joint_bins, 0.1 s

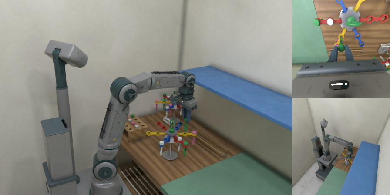R joints 19 9 25 90 -4 76 1, 527 22 244, 11 1 -99, -10 100 0, 21. Torso joints 377. Base. Camera -287 -1035 934, 43 81 -40, 89 -46 3

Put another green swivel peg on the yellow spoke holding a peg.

128 128 128 131 128 125 128 0 128 128 128 128
